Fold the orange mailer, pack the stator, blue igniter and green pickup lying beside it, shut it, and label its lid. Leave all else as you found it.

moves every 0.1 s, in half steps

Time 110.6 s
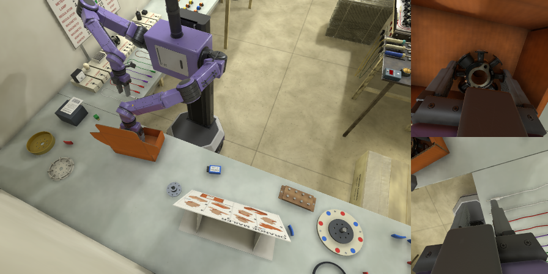C558 R378742474490598482412500548042e340665552 L393774416495598480403500526086e474691430

Le500498500
hold
hold
hold
hold
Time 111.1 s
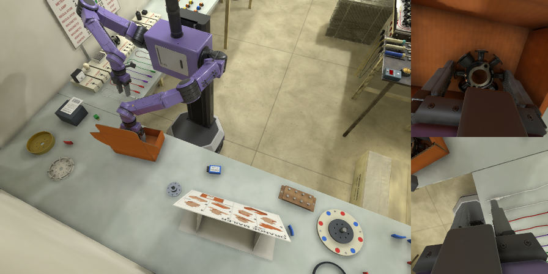C558 R378742474490598482412500548042e340665552 L393774416495598480403500526094e474691430

R457504489500504500513 L500444500
R412506479500508500500 L500388500e519446509
R379506471500510500500 L502346500e527428512
R372504472500510500500 L513348509e533430514
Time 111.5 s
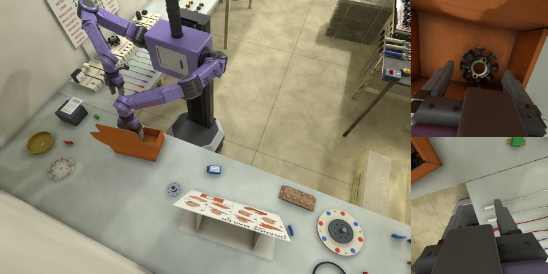C558 R366743471490598482414500551055e337670555 L393759416494598480403500526094e477684431

R371502470500510502500 L552384522500496500500e563430505
R373504469500510502500 L597430533500494500500e596438497
R381522471500510502500 L636468522502492500500e625454489
R390546472498508502500 L652488499502492500500e641476485
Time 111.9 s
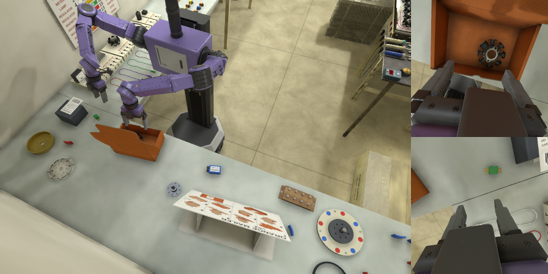C558 R343744466489598483417500556055e334676556 L406743420494598479403499523094e492672431

R406576477498506502500 L654498466502492498500e645496487
R424590482498504502500 L650502443502492498500e642512493
R455570489 L645502429502494498500e639524502
R480536496 L645502425502494498500e635534510
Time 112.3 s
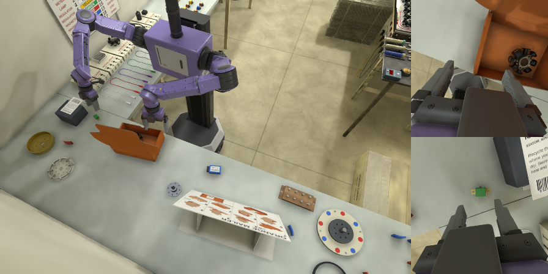C558 R329758463488598483419500558055e331681553 L433743411495598479402499519094e518673429

R496508498 L647502425500494498500e628542518
L647500423500492498500e622550525
L645500423500492498500
L643502423500492498500
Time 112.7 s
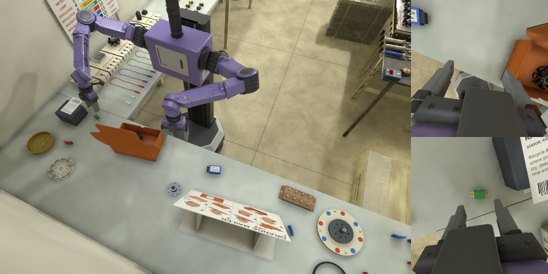C558 R329759463488598483419500558055e331682553 L458743397496598479401499515094e540682433

L643502423500492498500
L643504423
L643516423500494498500e565560537
L635538428500494498500e555562534
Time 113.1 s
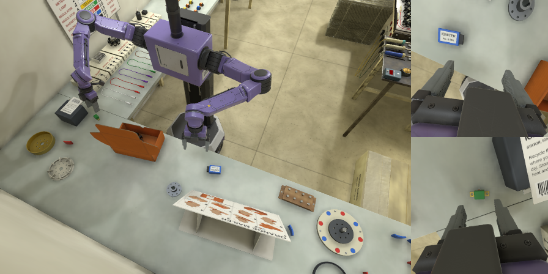C558 R329759463488598483419500558055e331682553 L483743384497598479401499511094e555691440

L616576439e540556527
L591602453e528546520
L556584472e515532511
hold
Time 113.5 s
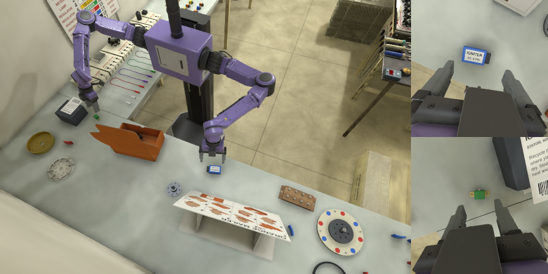C558 R329759462487598483419500558055e331682553 L500758374497598480400499509094e561700444

hold
hold
L500500500
R500504498502502500490 L500506498
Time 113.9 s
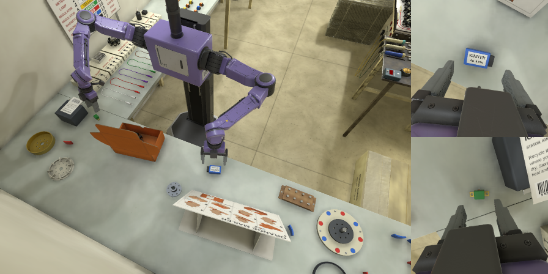C558 R328759463488598483419500558055e331682553 L501759374498598479400500509094e562701444

R498524494502512500500 L500526496500502500500
R495548490500522500500 L499548492
R491566489500522500500 L499564488500504500500
R491568489500514500500 L499568486
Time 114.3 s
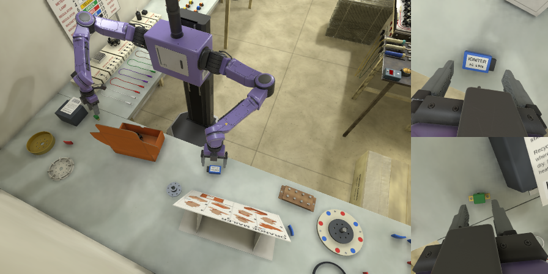C558 R328766461486598485425500566045e331682548 L501766373498598479401500510094e561701443

R491558491e494520474 L499558488
R494544494 L499544492500500500500
R496526496 L500524496
hold
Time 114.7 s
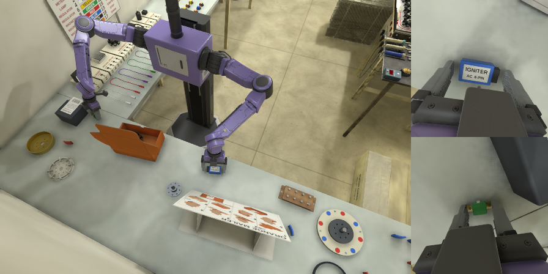C558 R326775460486598485427500568045e331684544 L500775371498598480401500511094e558700441

L500502500
hold
R500500502500502500472 L500500500500500500470
hold
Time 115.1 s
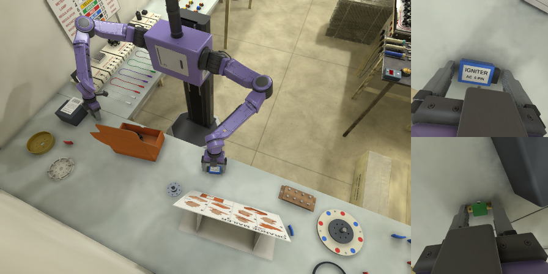C558 R326775460486598485427500568034e331684543 L500775371498598479401500511077e558700441

hold
R500500500
hold
R500500500500500500492 L500500500500500500492
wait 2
R509454507 L499448510
R517408513500498500500 L494398521
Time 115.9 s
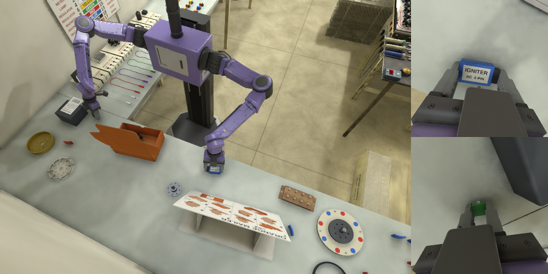C558 R327774460486598485427500569025e331684544 L500774371498598480401500511071e559700441

R531372518500496500500e510464553 L478360526
R544370523500494500500 L460360527500502500500e494472498
R562382523500490500500 L428380523500504498500e470458478
R578402524502486500500 L398408526500506498500
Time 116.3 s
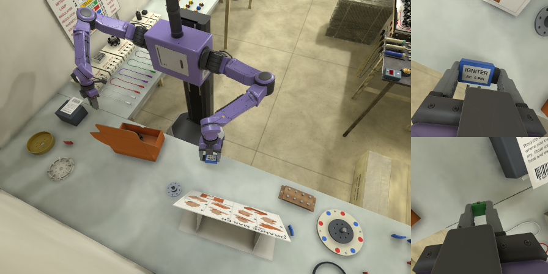C558 R334751464486598484425500566025e333678553 L494750376497598479401500512071e559696442

R602436528502484500500 L374446530502506500500
R619466533502480498500 L362474534500508500500
R631488538500480498500 L356492537500508502500
R633494540500478498500e514476499 L352500537500508502500e399454457
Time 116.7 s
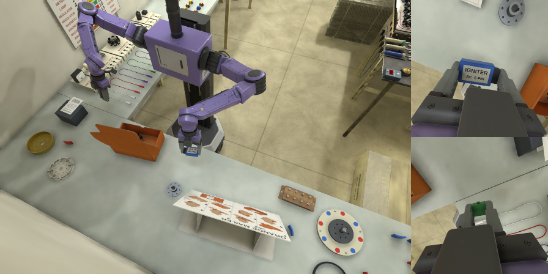C558 R354743469488598483418500557025e336672557 L471743381498598479401501516071e545685434

R633494540500480500500e517470491 L352500535500508502500e393464460
R625492537502482500500e521466482 L352502535500508502500e385470464
R588494525e517472485 L352500535500508502500e382474473
R545496515e509486491 L352500537500506502500e376480479
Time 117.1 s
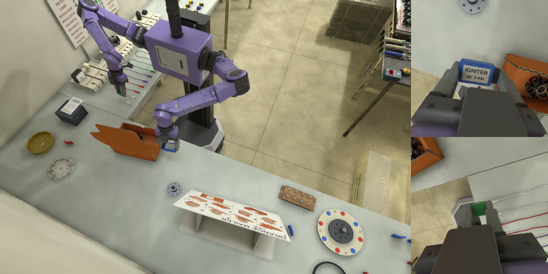C558 R375742475489598482413499548025e339667554 L445743388497598480402501521071e524678428

Re502498500 L350502537498506502500e373486485
L350506537498508502500e371496494
L358528535e374510499
L374546532500504502500e382524503
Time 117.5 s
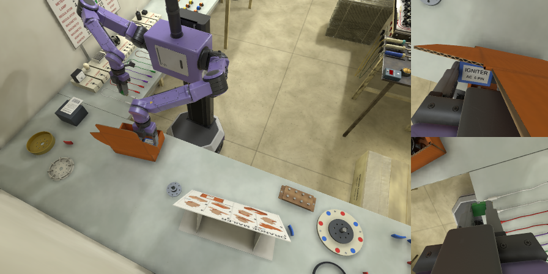C558 R376742476490598482412500548025e339666554 L418745395496598480403501524071e501677426

L417542520e420526502
L459522509e462516501
L490504501e494504500
hold
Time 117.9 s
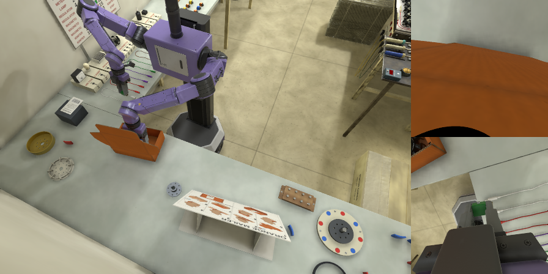C558 R376742475490598482412500548025e339666554 L407750397495598480403500525071e491680427

hold
hold
hold
hold
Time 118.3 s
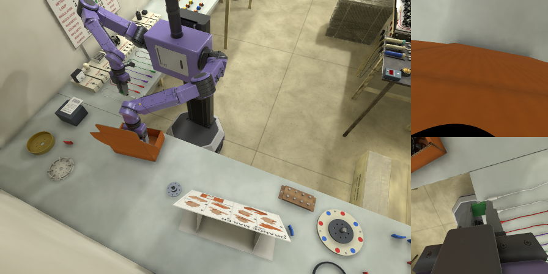C558 R376742476490598482412500548025e339666554 L408750397495598480403500525071e491680427

R500500498
hold
hold
hold
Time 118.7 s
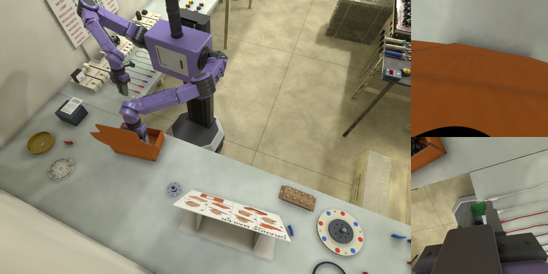C558 R376742475490598482412500548025e339666554 L408750397495598480403500525071e491680427

hold
L502528500
L502556502500502500500
L502580502
L500582500e491538489
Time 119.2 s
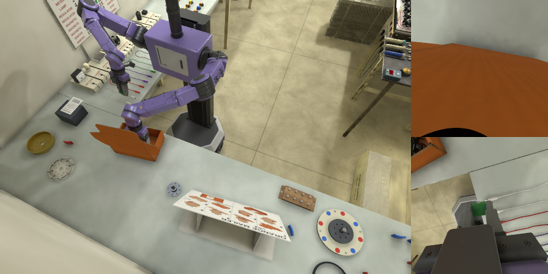C558 R376742475490598482412500548025e339666554 L408758397495598480403500526071e490683426

L500580500e491540489
L500572500e491538491
L500556502e492528495
L500542502
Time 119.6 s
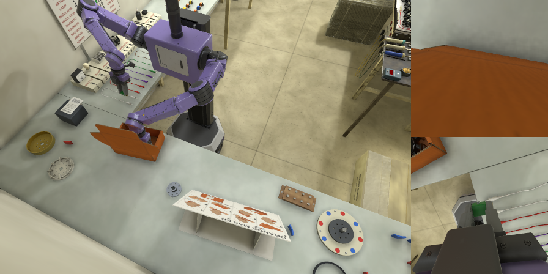C558 R376742475490598482412500548025e339666554 L408771397495598480403500526071e488690424

L502522500
L500510500500500500510
hold
hold
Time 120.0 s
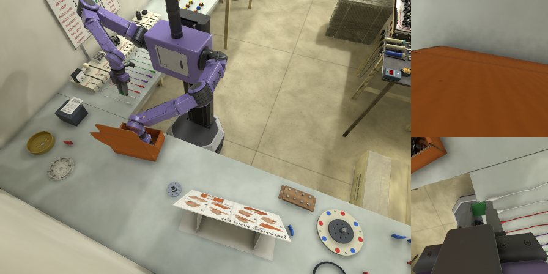C558 R376742475490598482412500548025e339666554 L408774397495598480403500526081e488691424

hold
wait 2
L500446500
R504500494500498500500 L502394500e519450509
R521502458500494500500 L502352500e525434514
